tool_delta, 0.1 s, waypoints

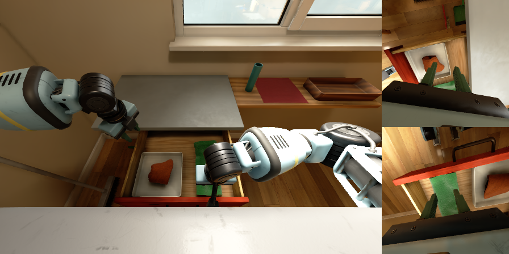R 71 491 134, 1 100 6, -100 1 0, 40. L -217 401 283, 1 99 14, 42 -13 90, 40. Base. Head 0 52. Camera 655, 0 79 62, 100 0 0

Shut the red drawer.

R503500501500500500460 L499501501501500500500 B501500500 E505503
